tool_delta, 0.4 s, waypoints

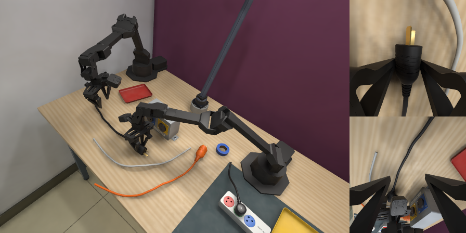R -246 627 664, 19 98 -3, 23 -2 97, 60. L -74 760 524, -2 96 -26, -57 -23 -79, 39. Camera 778, 8 72 69, 99 -12 0

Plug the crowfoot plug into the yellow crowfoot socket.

R500500500500500500499 L507498478504505480490
